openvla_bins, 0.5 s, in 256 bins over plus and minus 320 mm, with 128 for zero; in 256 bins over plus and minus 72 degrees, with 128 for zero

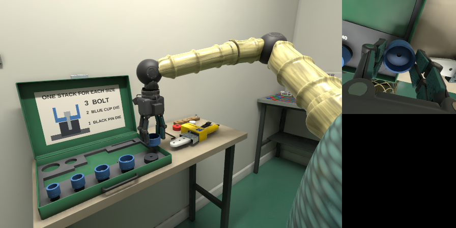R -68 81 663, 2 96 29, 79 -19 58, 56. Base. Camera 1142, -2 -96 -28

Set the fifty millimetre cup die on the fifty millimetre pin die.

127 137 107 128 128 128 105 128 128 128
